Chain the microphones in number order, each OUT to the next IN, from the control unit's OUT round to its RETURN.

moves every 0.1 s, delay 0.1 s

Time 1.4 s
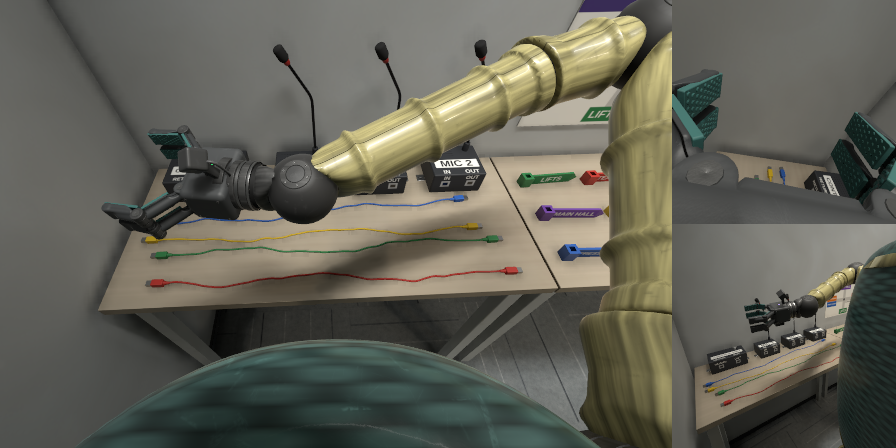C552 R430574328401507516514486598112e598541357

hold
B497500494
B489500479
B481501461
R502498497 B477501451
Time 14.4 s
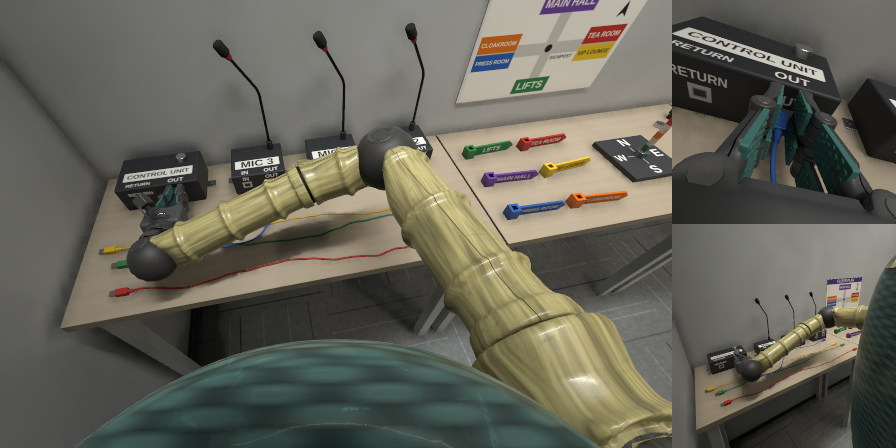C552 R397643383478526594597500523014e521594363

R500499499
hold
hold
R500500500500500500500
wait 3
R500500499500500500516
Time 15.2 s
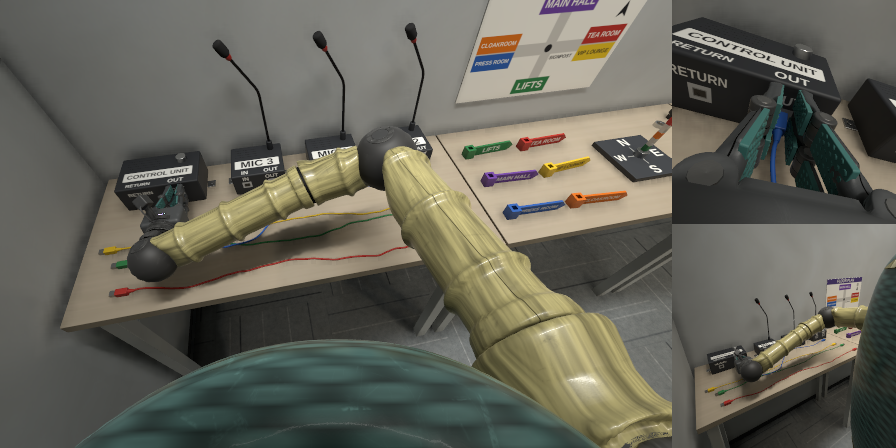C552 R397643383478526594597500523014e520594363

hold
hold
hold
R501497498
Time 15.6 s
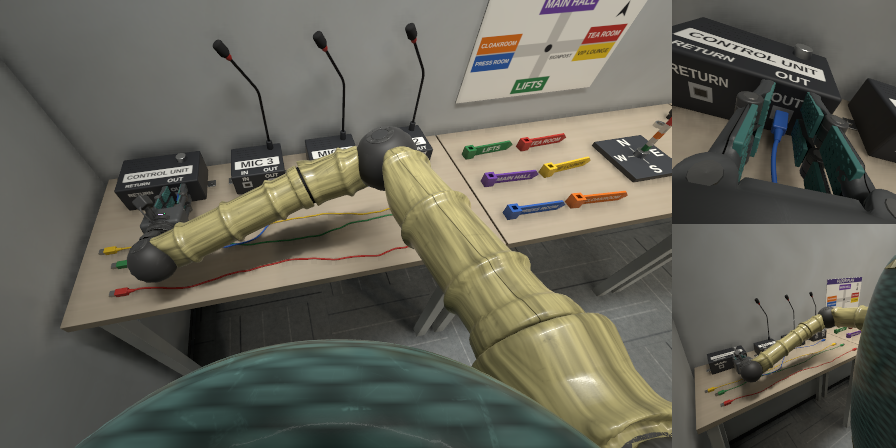C552 R397643382478526594597500523030e520594363

R502491492499500500500
R507485488497501499520
R519481487496504499500
R532481490496508499500
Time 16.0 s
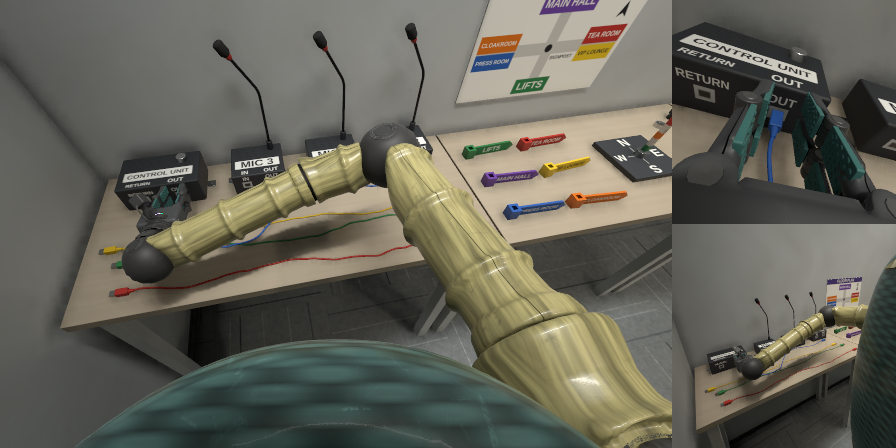C552 R401638378481529594598500520048e523592364

R545485495497512500500
R553489500498514500500
R557491502498515500500
R554491502498515500500
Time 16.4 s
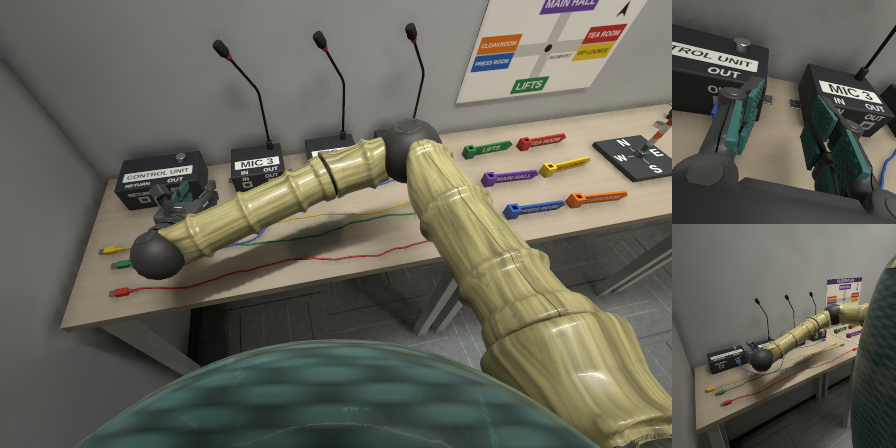C552 R425632377500534594600501500050e535592366

R544493502498513500500e520490504
R534494501499510500500e509460506
R531493501499510500500e500441505
R539493503498512500500
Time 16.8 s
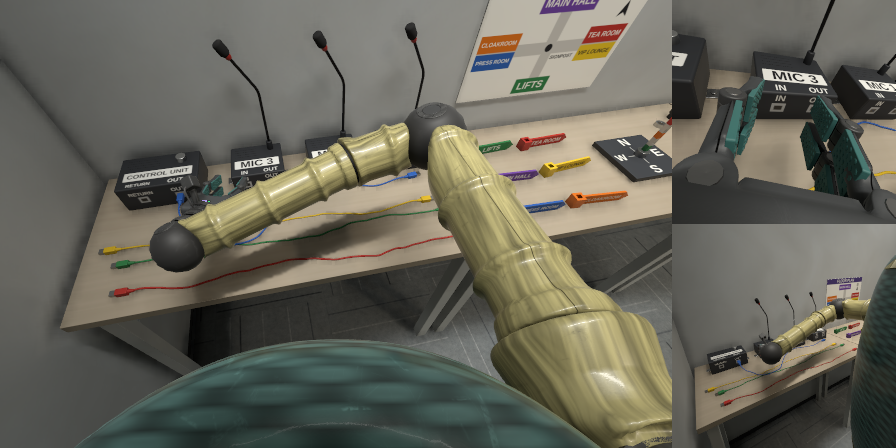C552 R439630378512535593599501487050e540579368

R550494506498514500500
R557495509497515500500e515433498
R557493510497516501500e519442496
R555495511497517501500e522456495
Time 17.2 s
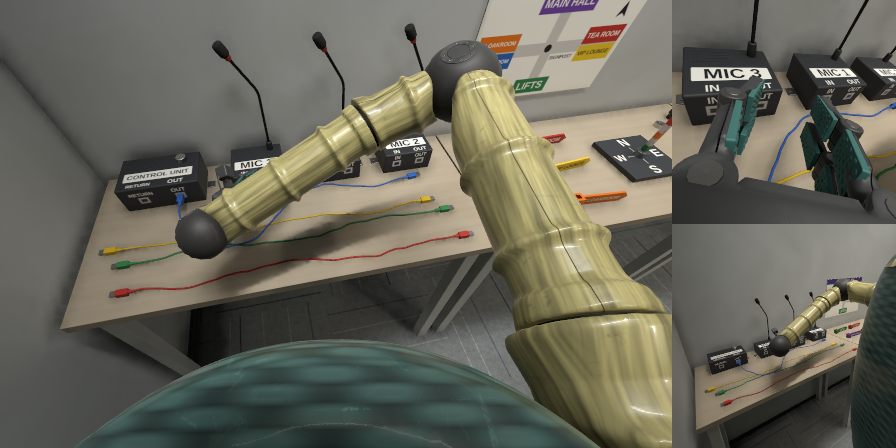C552 R461628381530538588595501468050e548555368

R556498515497516501500e519454492
R556499516498516501500e515449489
R554498516498516501500e513449487
R554499518497516502500e511452485
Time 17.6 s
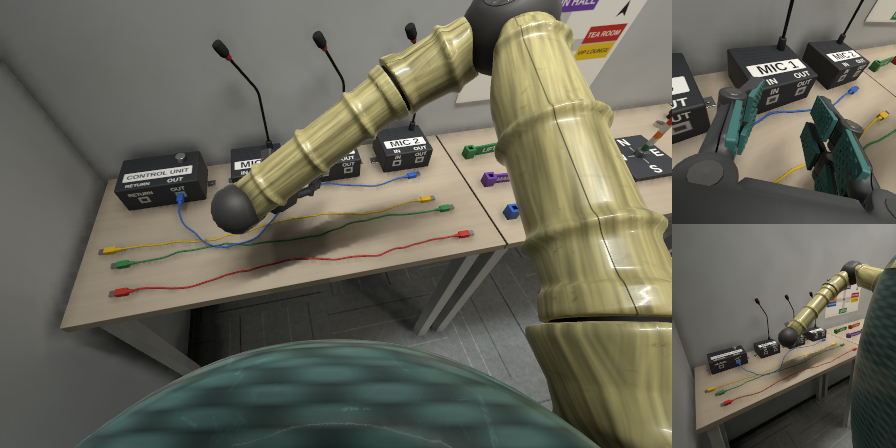C552 R484627388547541578585501448050e555535364

R554501520497516502500e507452483
R554501520498516502500e514467487
R553500520498516502500e528487493
R553502522498515502500
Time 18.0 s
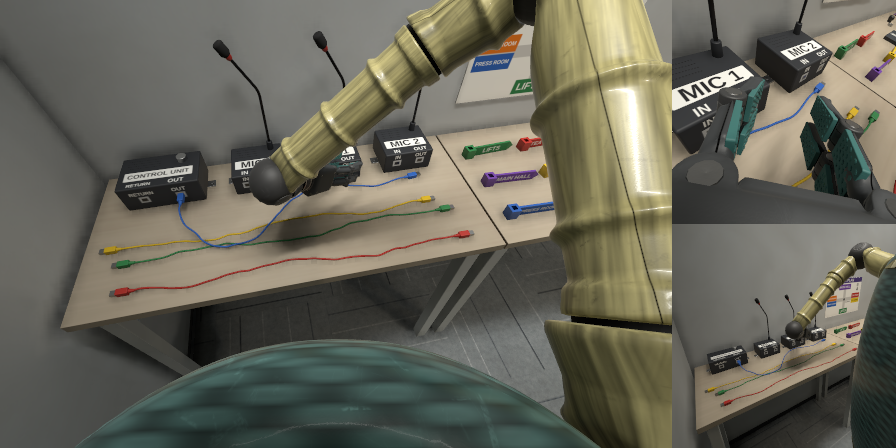C552 R508628396563544564571502430050e563522359

R553504523498515502500
R551504523499515502500
R550504522499514502500
R547504522499513502500
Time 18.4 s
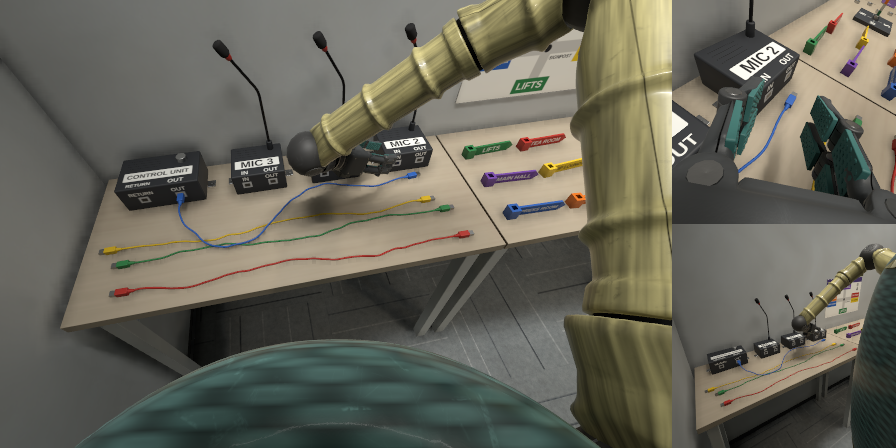C552 R530630406573548548554502416050e578524357

R544503520499512502500
R534502516500509501500
R523501511500506500500
R511501506500504500500
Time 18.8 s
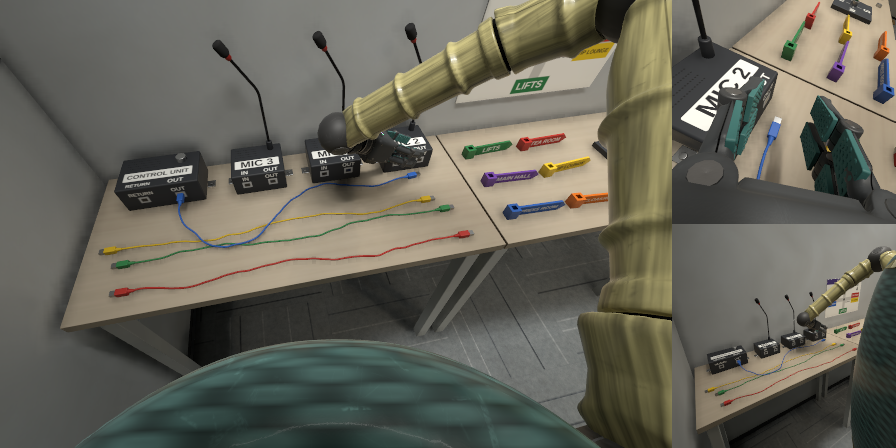C552 R545631414579550536541502409050e587527356

R504500502
R500500500500500500500
hold
R499500499500500500473
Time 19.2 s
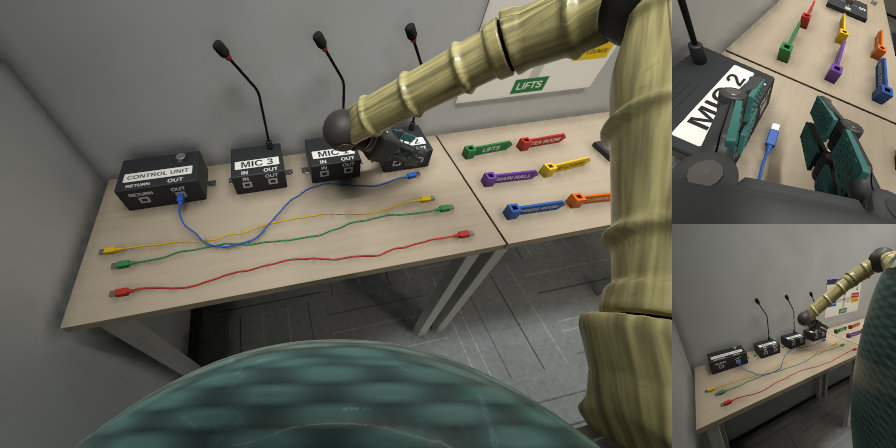C552 R546631414579550535540502408050e588527356

R502501499502501501500
R505503497504503501500
R508510496505505502500
R509518497506506503500
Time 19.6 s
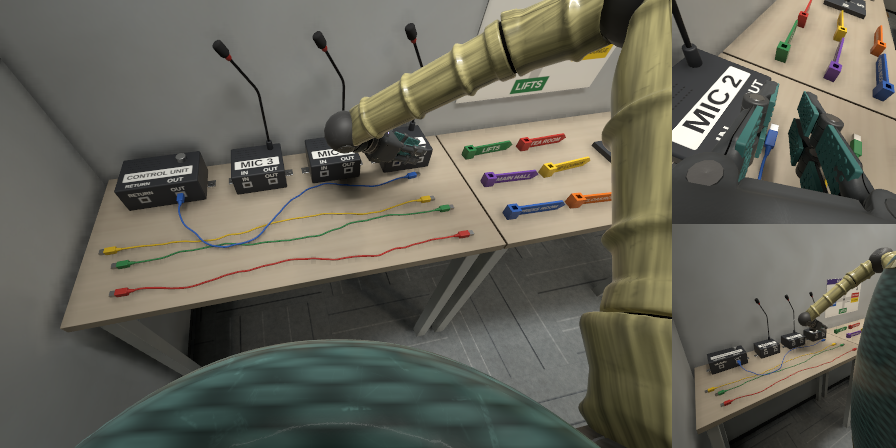C552 R548633413579550535536507407023e589529356

R507527499505505502500
R503533502
R499531503
R498523503
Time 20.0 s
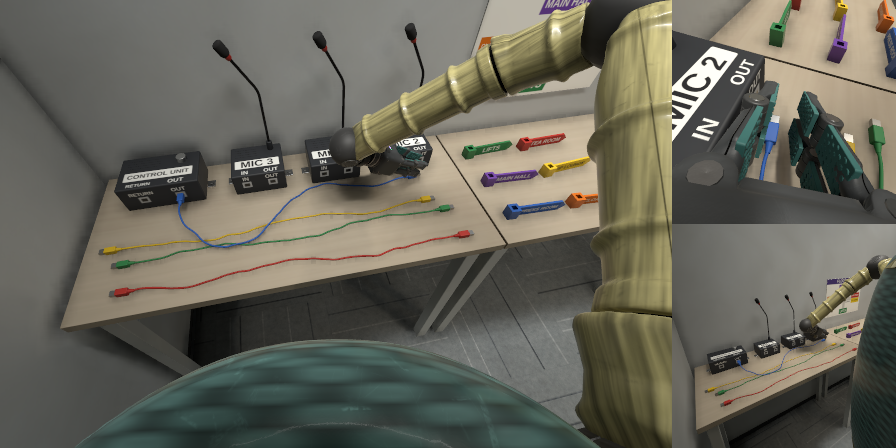C552 R550647413580550533532512406023e588537359

R499512501496500499500
R500505498492500498500
R500503498492500497500
R501504500495499498500
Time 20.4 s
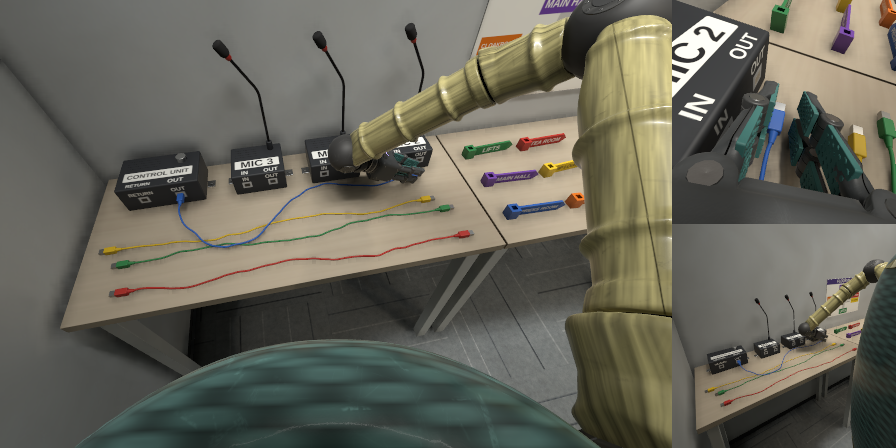C552 R550649413582550529532503405023e585540361

R501504500497499499500
hold
hold
hold
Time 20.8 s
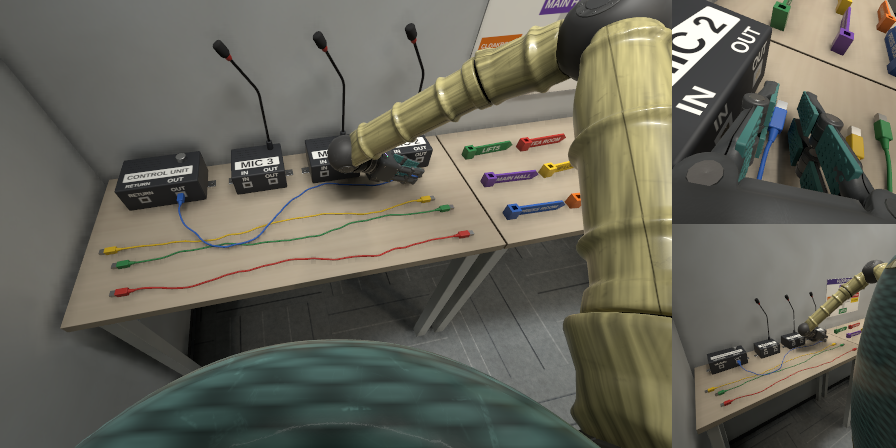C552 R550650413582550528532500405023e585541361

R501500501
R501499502
R501500502
R500501500
R499502500500500500477
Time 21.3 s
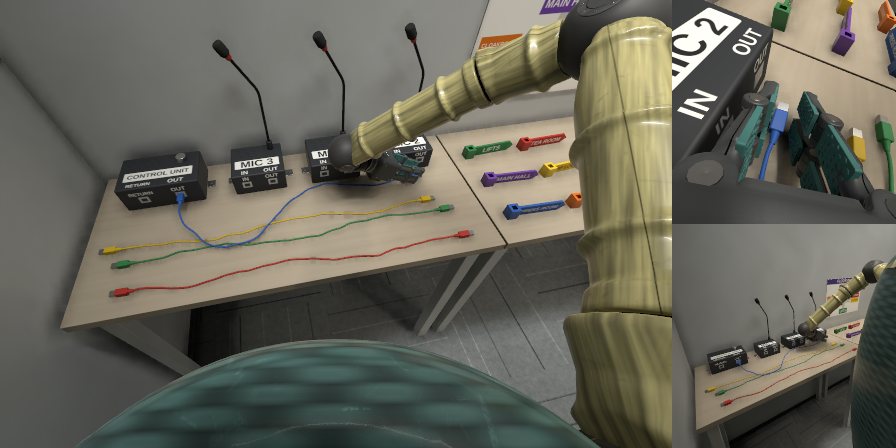C552 R550650414582550528532500405023e585540361

hold
hold
hold
R500500500
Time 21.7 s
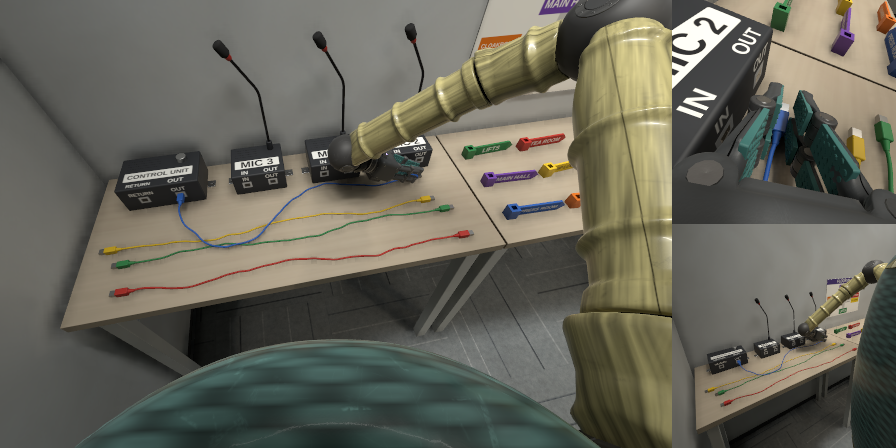C552 R550650414582550528532500405014e585541361

R500494497500499500500
R499485492500497500500
R495477485500492500500
R491475481500487500500
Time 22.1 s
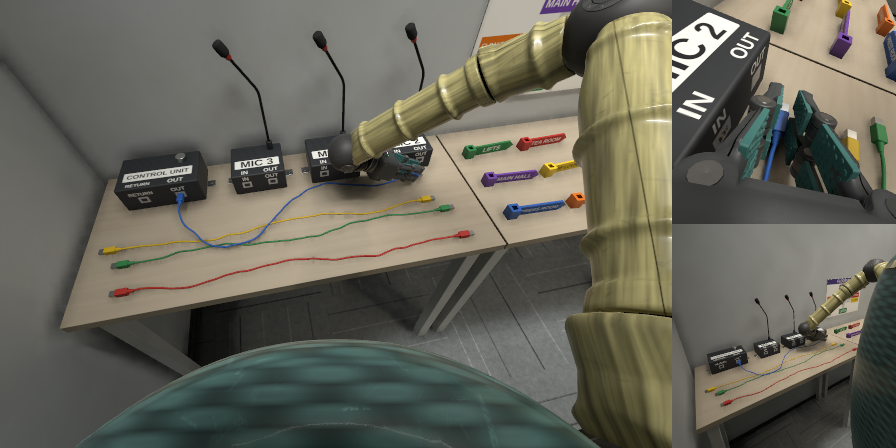C552 R550646411581550531536500407014e587535359

R484481480500484500500
R479488480500482500500
R477492480500481500500
R477493480500481500500
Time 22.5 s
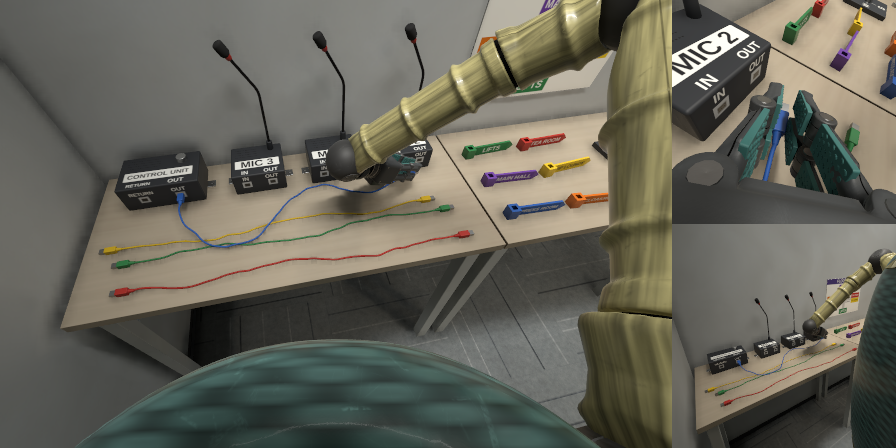C552 R541638402569550553561500421014e588526355

R477493482500481500500
R476495483500481500500
R475496485500481500500
R474497487500481500500
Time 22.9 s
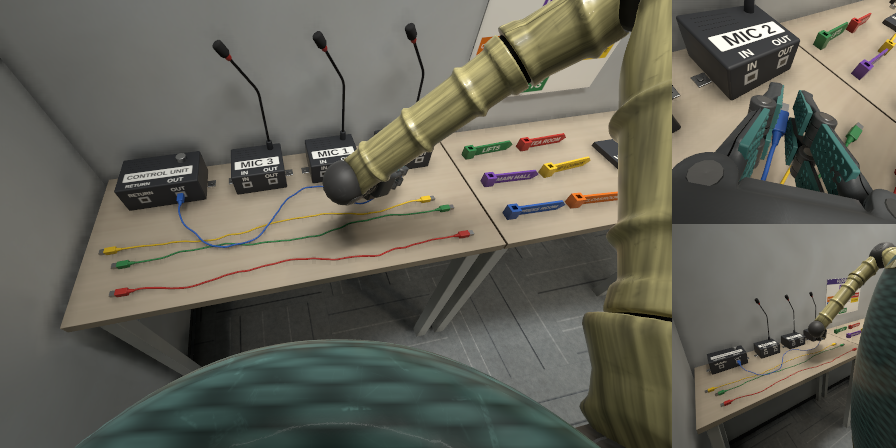C552 R532636395553550568579500438014e586521354

R474499489500481500500
R473500490500480500500
R472501492500480500500
R472502493500480500500
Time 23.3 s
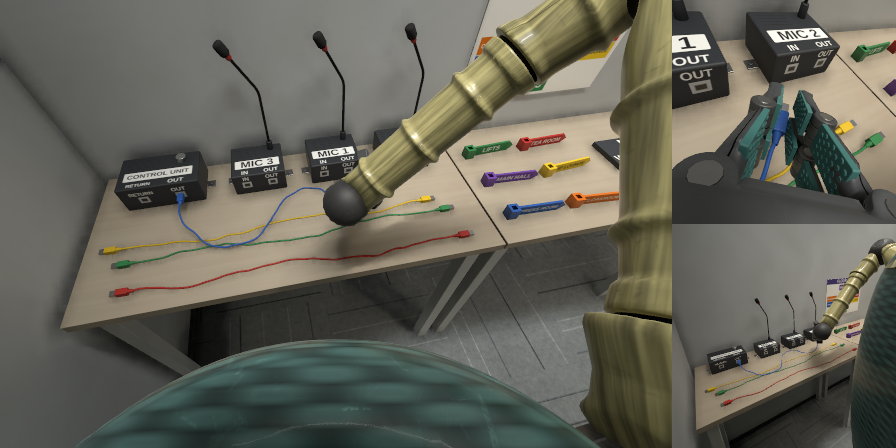C552 R519636390529550582594500467014e583518353

R471503495500481500500
R471504496500481500500
R471504496500480500500e496497499
R471505497500480500500e497497500
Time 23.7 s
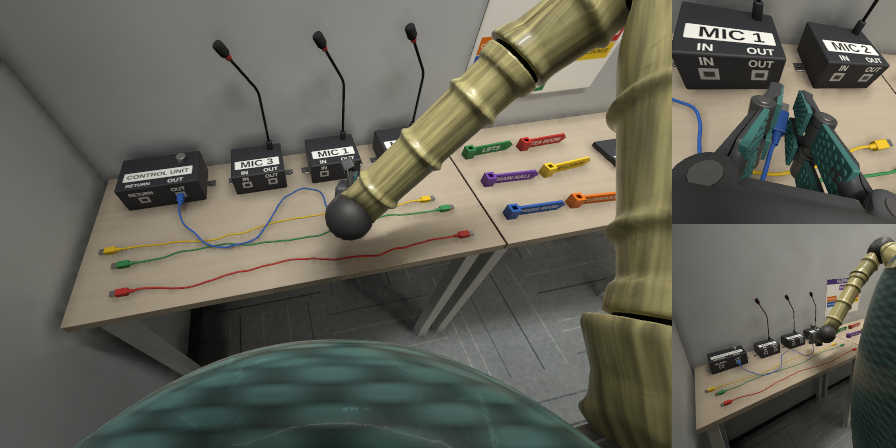C552 R508637388508550586600500491014e581517353

R470507501500481501500e497501501
R471510506500483501500
R478511509499488500500
R485509510499493500500
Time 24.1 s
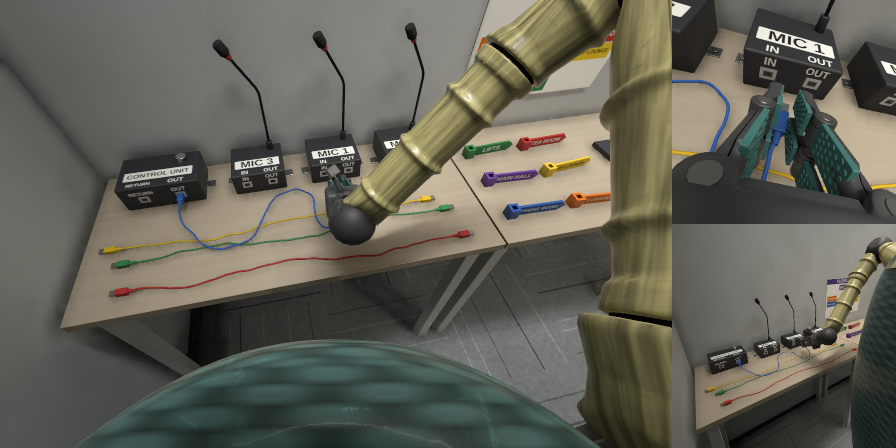C552 R495641389484550585598500519014e579518354

R492505506500496500500
hold
hold
hold
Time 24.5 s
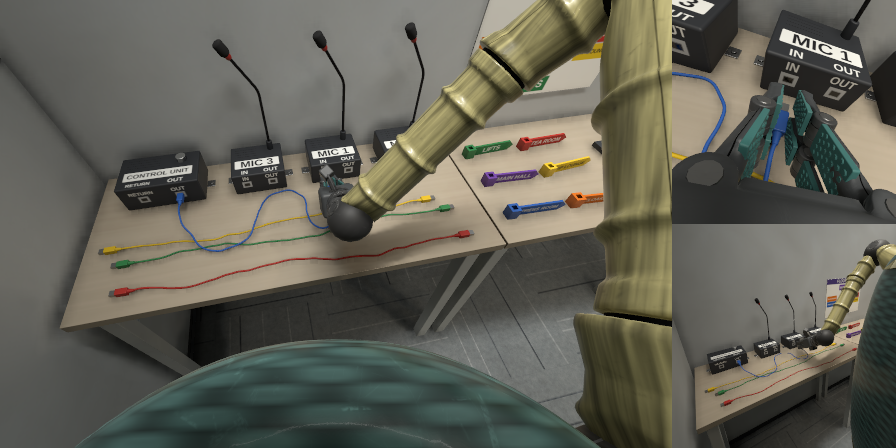C552 R493642391481550585598500522014e579519355

R498501508500499500500
R496501516500497500500
R496501519
R497500517e499499500
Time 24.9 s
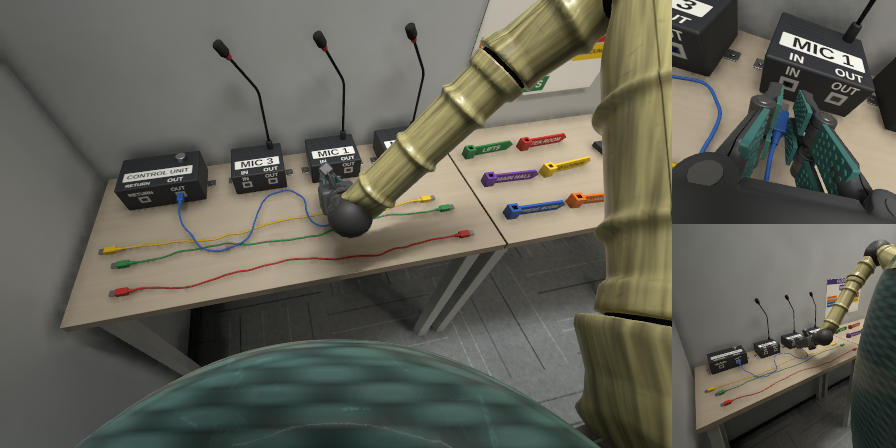C552 R492643396479550584597500525014e580520355

R497499513e497499500
R497499510e498499500
R498500508e499501501
R498500507501500501500e499501501
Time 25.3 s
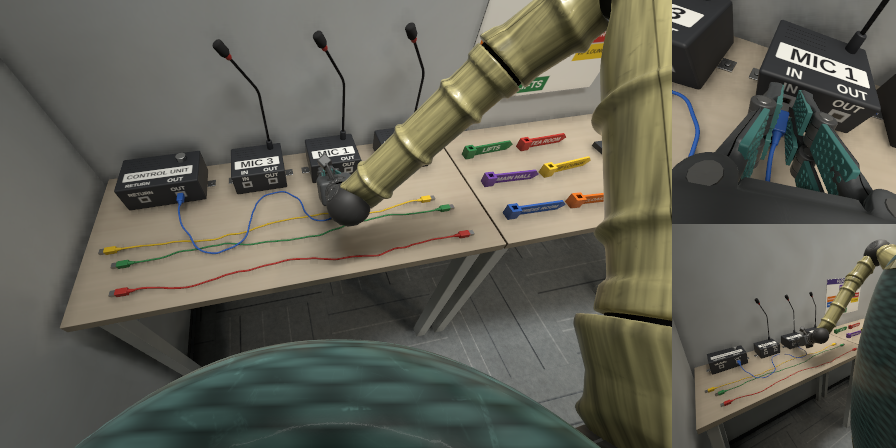C552 R491643401479550584597500525014e579520355

R499499504507500502500e499511505
R500499501513500502500
R500499500516500503500
R499498501517500504500
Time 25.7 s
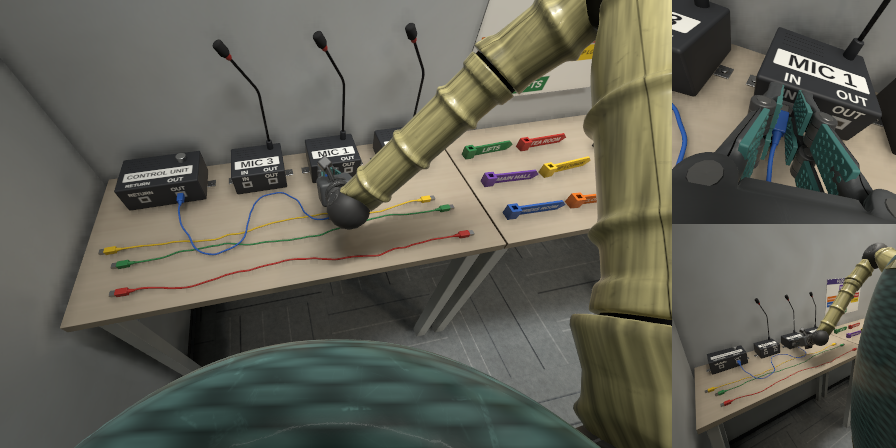C552 R491644402477540589597499525014e578527358

R498497506512500503500
R497498511
R497499514
R497499514
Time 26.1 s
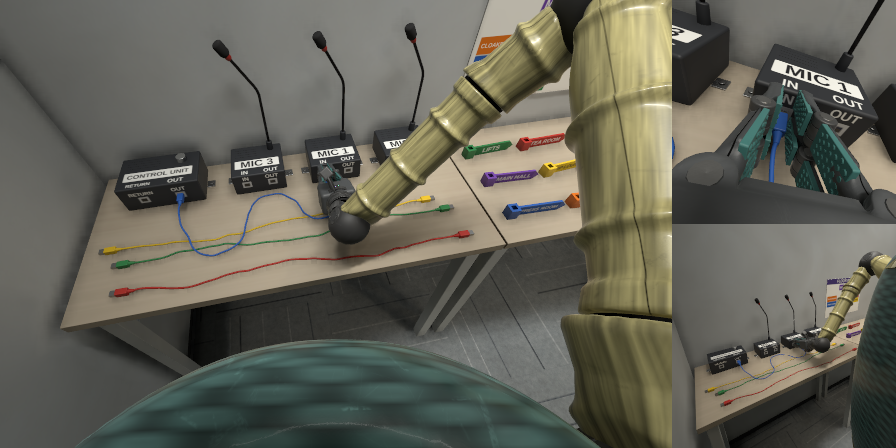C552 R490644404476530593597500525014e577531360

R497499513
R497500512
R498500507
R499500502e496502502
